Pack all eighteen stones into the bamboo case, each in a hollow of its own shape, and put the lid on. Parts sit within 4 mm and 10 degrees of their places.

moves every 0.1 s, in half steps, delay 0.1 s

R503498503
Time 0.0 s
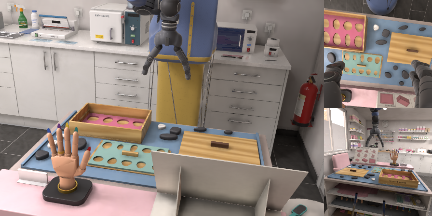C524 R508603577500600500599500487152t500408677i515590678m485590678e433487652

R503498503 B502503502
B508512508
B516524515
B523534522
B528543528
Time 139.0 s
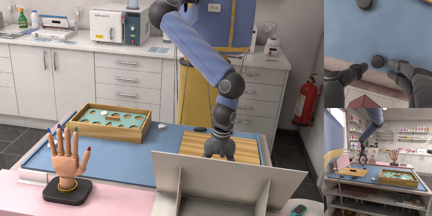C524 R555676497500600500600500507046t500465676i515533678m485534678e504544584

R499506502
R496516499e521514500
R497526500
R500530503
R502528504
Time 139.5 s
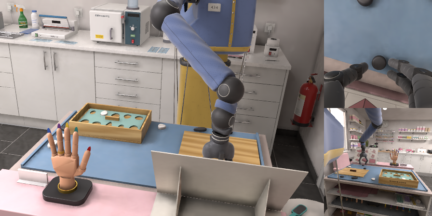C524 R554682497500600500600500507046t500465676i515533678m485534678e506547584

R502516501
hold
R502502504
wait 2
Rt500505500i500495500m500496500
R500500503
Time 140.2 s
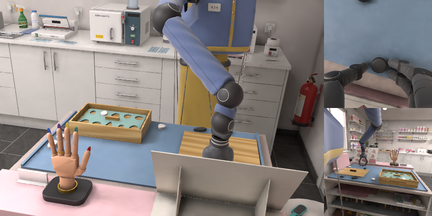C524 R554684497500600500600500507046t500465676i515533678m485533678e507549584

hold
Rt500505500i500495500m500496500
Rt500505500i500495500m500496501
Rt500505500i500495500
Rt500505500i500494500m500496501
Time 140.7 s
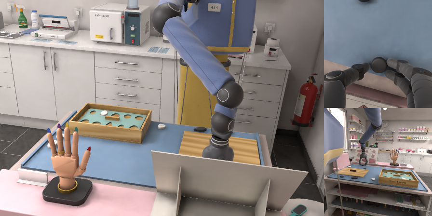C524 R554683497500600500600500507036t500471677i515530678m485528678e507549584

Rt500506500m500494500
Rt500501499i500499499
Rt500500499m500493499
Rt500503499i500497499m500498499
Rt500512497i500491498m500493498
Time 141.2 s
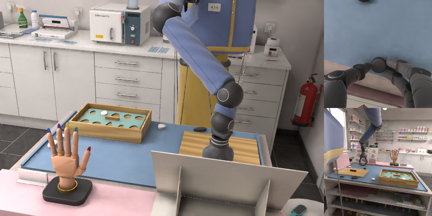C524 R554683497500600500600500507032t500471677i515529678m485523678e507549584

Rt500521494i500484496m500487496
Rt500526490i500480494m500482493
R503492505
R503480505i500480494
R494456510500498500500t500521492i500481494m500486495
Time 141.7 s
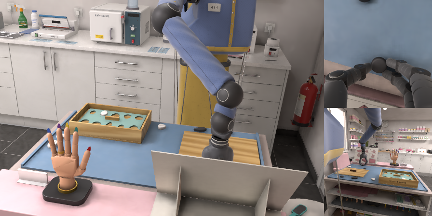C524 R554683497500600500600500507027t500475676i515528678m485521677e506548584

R479432521500494500500t500516494i500485496m500490497
R460416534500488500500t500518493i500484495m500489496
R446414546500478500500
R437426554501470498500t500520493i500482495m500487496e415436524
R432450560503464500500t500522492i500480494m500485495
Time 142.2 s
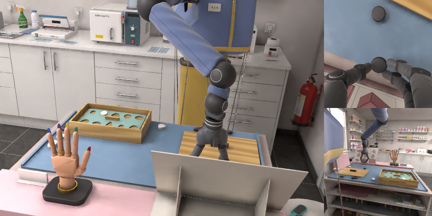C524 R544665505500600499598500519027t500475676i515528678m485521678e484531588

R430472561502462501500t500523490i500479493m500484494
R432488560502462501500
R430494558503460500500
R429496560503460500500
R430496561500460500500e434480535
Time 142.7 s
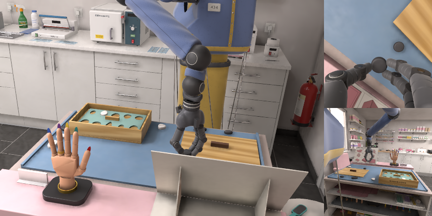C524 R525660520500600500585500553027t500475676i515528678m485521678e462523597

R432496562500460500500e434480538
R432496562502462501500e436488540
R432496560502462501500e428510546
R430498558500460500500e427512550
R429498560500460500500e431502551
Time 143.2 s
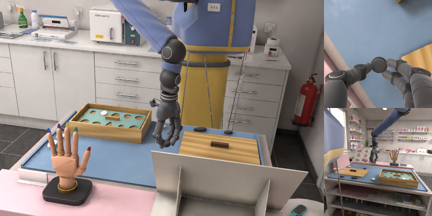C524 R506660536500600499560500580027t500475676i515528678m485521678e442520610

R430496561502460501500e430510555
R432494560502462501500e429520560
R430498561502462501500
R432496560500460500500
R432496560500460500500e439520566
